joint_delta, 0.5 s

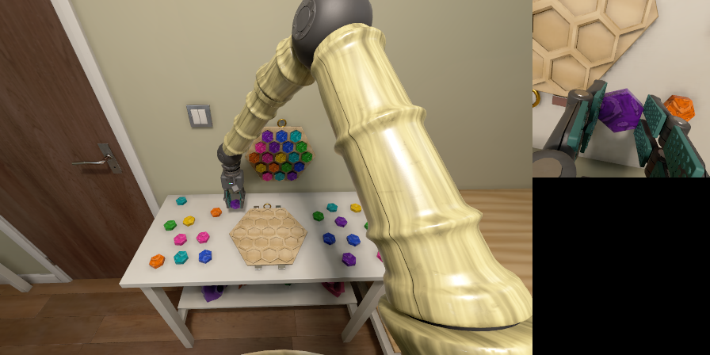R joints 131 -1 20 96 -24 -39 47, 774 -35 78, 1 0 -100, 25 97 1, 43. Torso joints 598. Base. Head -13 36. Camera 135 -20 661, 79 -18 -59, -23 -97 0

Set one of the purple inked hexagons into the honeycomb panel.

R517552470568457540469492
